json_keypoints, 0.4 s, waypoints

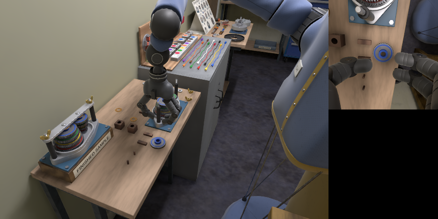R 618 47 112, 0 0 -100, -98 17 0, 35, tips 0 -30 158, 15 28 160, -15 28 160. Base. Camera 468 725 656, 15 -80 -58, -98 -19 0
{"arm": {"points": [618.3, 47.5, 232.4, 645.3, 42.3, 112.4, 591.3, 51.8, 112.4], "thumb": [0.0, -29.6, 158.3], "index": [15.2, 27.7, 160.4], "middle": [-15.2, 27.9, 160.3]}, "base": [0.0, 0.0, 0.000]}

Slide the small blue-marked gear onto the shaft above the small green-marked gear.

{"arm": {"points": [619.1, 66.2, 160.8, 646.8, 60.4, 41.0, 593.0, 71.7, 40.6], "index": [15.2, 27.8, 160.3], "middle": [-15.2, 28.0, 160.2]}, "base": [0.0, 0.1, 0.000]}
